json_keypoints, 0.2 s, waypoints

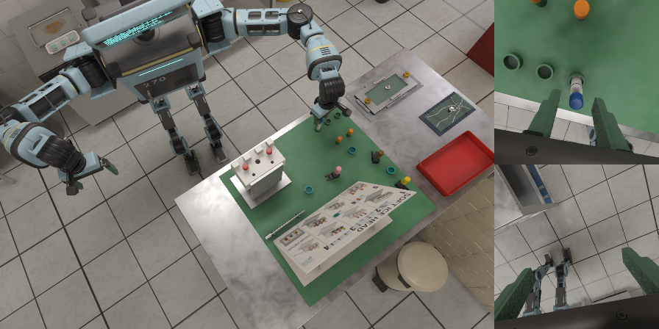R 482 -329 278, 0 0 -100, 0 -100 0, 110. L 516 511 95, -1 -1 -100, 26 -97 0, 40. Base. Camera 1001 43 1180, -37 10 -93, 40 92 -6
{"right": {"points": [481.7, -328.8, 398.4, 481.7, -263.8, 278.4, 481.7, -393.8, 278.4]}, "left": {"points": [517.2, 511.6, 215.5, 523.4, 481.8, 95.5, 507.6, 540.1, 95.4]}, "base": [0.0, 0.0, 0.000]}

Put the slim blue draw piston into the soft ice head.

{"right": {"points": [481.3, -328.3, 398.9, 481.4, -263.3, 278.9, 481.4, -393.3, 278.9]}, "left": {"points": [517.2, 510.4, 201.5, 523.4, 481.8, 81.2, 507.6, 540.1, 81.7]}}
